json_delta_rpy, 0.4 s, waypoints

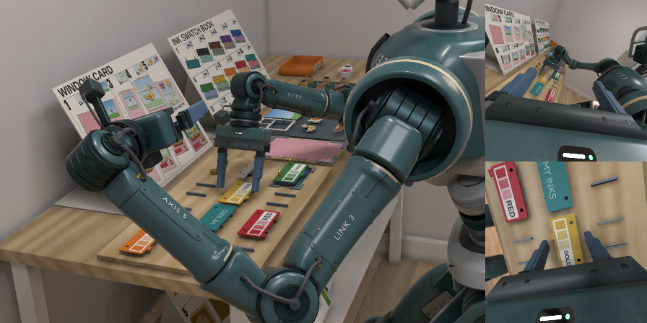R 443 -55 40, -1 41 -91, 100 1 0, 68. L 390 317 311, 8 -99 -7, -94 -10 33, 110. Base. Camera -123 1216 652, 37 -85 -37, -92 -38 -5

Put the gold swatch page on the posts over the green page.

{"right": {"position": {"x": 0.4, "y": -1.3, "z": -7.5}, "grip": 0.37}, "left": {"position": {"x": -0.1, "y": -0.1, "z": -0.3}}, "base": {"forward": -0.1, "left": 0.1, "turn_left": 0.0}}
